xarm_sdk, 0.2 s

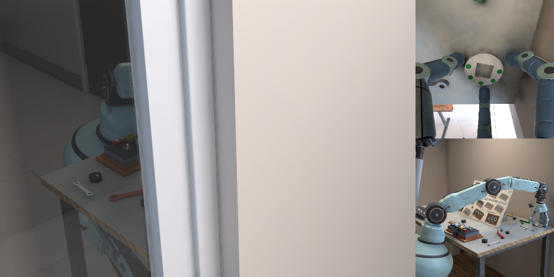R 616 -257 15, 1 0 -100, 86 -51 1, 62, tips 0 -39 147, 34 20 147, -34 19 147. Base. Camera 1580 -1061 905, -68 58 -44, 66 75 -4
arm.set_servo_cartesian([616.5, -257.3, 15.0, 179.5, 0.0, 59.4])
arm.set_gripper_position(371)
arm.move_thumb(0.0, -39.0, 146.9)
arm.move_index(34.0, 19.7, 146.9)
arm.move_middle(-33.8, 19.1, 146.9)
base.move(0.0, 0.0, 0.0)

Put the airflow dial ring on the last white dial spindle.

arm.set_servo_cartesian([616.3, -257.4, 13.1, 179.5, 0.0, 59.4])
arm.set_gripper_position(357)
arm.move_thumb(0.0, -36.5, 146.8)
arm.move_index(31.6, 18.3, 146.9)
arm.move_middle(-31.4, 18.2, 147.0)
base.move(-0.2, 0.1, 0.0)
